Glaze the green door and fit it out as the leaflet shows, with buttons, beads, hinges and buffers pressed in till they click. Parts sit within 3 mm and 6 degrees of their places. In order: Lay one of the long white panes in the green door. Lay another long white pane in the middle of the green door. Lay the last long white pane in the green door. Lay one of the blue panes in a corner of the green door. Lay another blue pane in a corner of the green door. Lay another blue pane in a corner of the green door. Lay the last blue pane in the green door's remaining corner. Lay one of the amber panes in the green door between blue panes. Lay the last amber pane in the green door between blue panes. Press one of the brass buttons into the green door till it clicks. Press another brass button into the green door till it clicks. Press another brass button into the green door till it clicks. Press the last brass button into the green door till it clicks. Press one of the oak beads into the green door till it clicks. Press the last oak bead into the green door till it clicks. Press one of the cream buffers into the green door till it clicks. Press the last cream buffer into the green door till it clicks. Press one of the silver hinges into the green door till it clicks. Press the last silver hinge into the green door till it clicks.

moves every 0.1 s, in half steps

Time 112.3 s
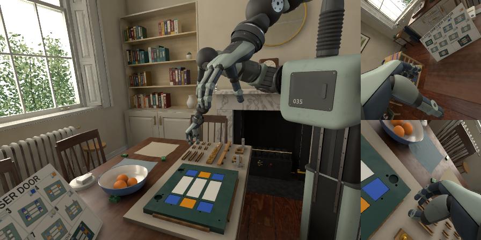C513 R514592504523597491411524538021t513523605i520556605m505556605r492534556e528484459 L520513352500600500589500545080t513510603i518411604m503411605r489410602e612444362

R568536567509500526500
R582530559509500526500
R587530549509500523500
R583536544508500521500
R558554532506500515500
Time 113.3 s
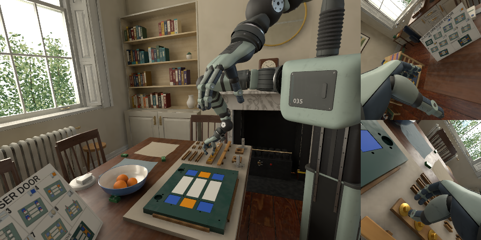C513 R536615519500600500408500539021t513523605i520556605m505556605r492534556e530511502 L520513352500600500589500545080t513510603i518411604m503411605r489410602e611444362

hold
R503498500
hold
hold
R502512496
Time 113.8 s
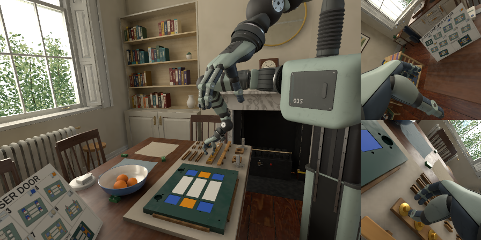C513 R536615520500600500408500539021t513523605i520556605m505556605r492534556e530511502 L520513352500600500589500545080t513510603i518411604m503411605r489410602e611444362

R502526496500498497500
R503532498
R502528499t500503500m500499500
R504518499t500506500i500496500m500496500
R504508499
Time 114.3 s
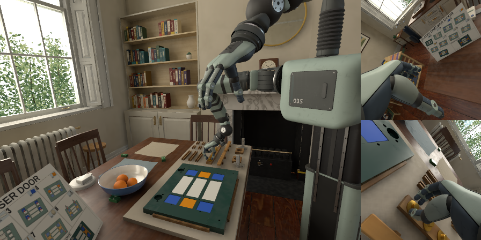C513 R536623519501600500408501539016t513526605i520555605m505554605r492534556e530515503 L520513352500600500589500545080t513510603i518411604m503411605r489410602e611444362

Rt500505500m500496500
Rt500505500i500496500m500495500
R502498499t500505500i500496500
Rt500500499m500501500
Rt500500499i499496500
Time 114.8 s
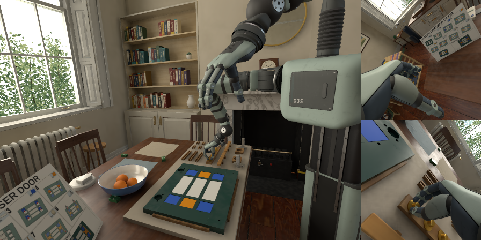C513 R536623519502600500408501539009t513529605i520550605m505551606r492534556e530516503 L520513352500600500589501545080t513510603i518411604m503411605r489410602e611444362

Ri499496500
Ri500496500
Rt500503500i500500499m500499500
Rt500507498i499499499m500497499r500500498
R503498500500502500500t501509498i499498499m500496499
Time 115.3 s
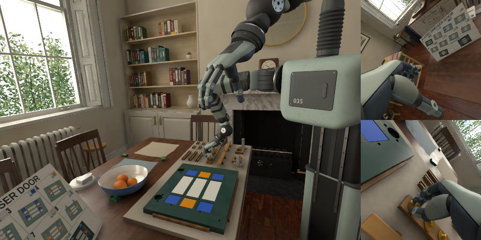C513 R536623519502600500408501539008t513530604i520548605m505552605r492534555e530516503 L520513352500600500589500545080t513510603i518411604m503411605r489410602e611444362

R504498502t501508497i499497499r500500497
Rt501509497i499496499m500496498
Rt501509497i499496499m500495498r500500498
Rr500500498
Rr500500498
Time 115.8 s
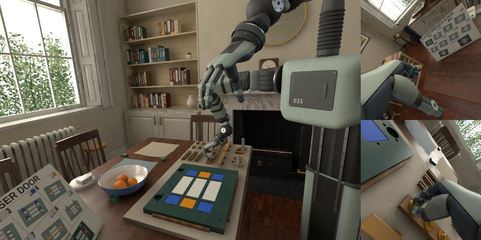C513 R536623519502600500408501539006t513530604i519547605m506551605r492534551e530516503 L520513352500600500589500545080t513510603i518411604m503411605r489410602e611444362

R503494500r500500498
R500476497
R498458487r500501498
R485456454500500500500
R473466421
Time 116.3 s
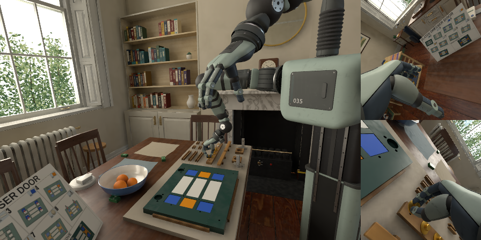C513 R534617515502600500408502539006t513530604i519547605m506551605r492535549e528509499 L520513352500600499589501545080t513510603i518411604m503411605r489410602e611444362

R466476404t501510497i499495498m499495498r500501498e480440431
R466482401t501509497i500496498e479450409
R466486401e481466395
R467486403500500500500t501510497r500501499e488480395
R470488401t501508497i499497499e494490403
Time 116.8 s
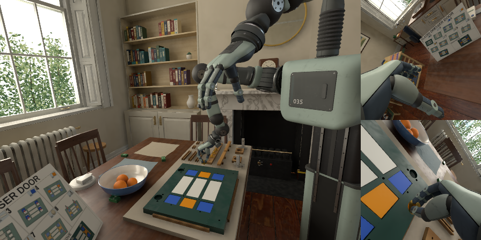C513 R523612487502600500408502539005t513531604i520547604m505551605r492536547e523498476 L520513352500600500589500545080t513510603i518411604m503411605r489410602e612444362

R472490399e500496411
R475492397e506500412
R477494396t500508498e511500413
R481496391
R483498391500500500500
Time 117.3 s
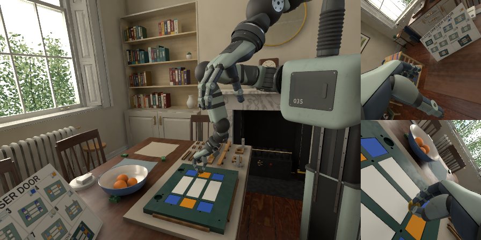C513 R516611459502600501408502539006t513531604i520547605m505551605r492536546e525498453 L520513352500600499589500545080t513510603i518411604m503411605r489410602e612444362

R489500392
R492502393
R491506395
R491508398
R492514417
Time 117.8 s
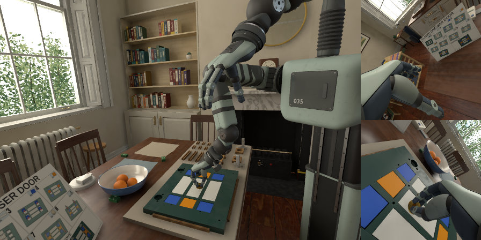C513 R512612431502600501408502539006t513531604i520547605m505551605r492536546e531500436 L520513352500600500589500545080t513510603i518411604m503411605r489410602e612444362

R494520443
R496514471
hold
hold
hold
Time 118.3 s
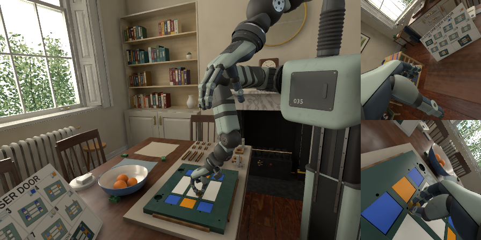C513 R511615426502600501408502539006t513531604i520547605m505551605r492536546e533503431 L520513352500600500589500545080t513510603i518411604m503411605r489410602e612444362

hold
hold
hold
R500500503
hold
hold
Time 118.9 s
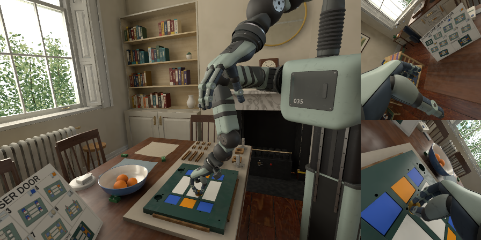C513 R511615426502600501408502539006t513531604i520547605m505551605r492536546e533503432 L520513352500600500589500545080t513510603i518411604m503411605r489410602e612444362

hold
R503510498
R505518496498500501500
R504518499
R500510503
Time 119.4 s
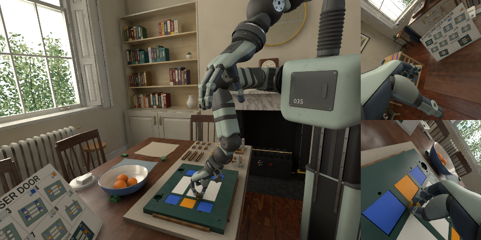C513 R511618426502600500408501539006t513531604i520547605m505551605r492536546e533506431 L520513352500600500589500545080t513510603i518411604m503411605r489410602e612444362

R498506504
R501506504t499508497
R502506503
R503506500
hold
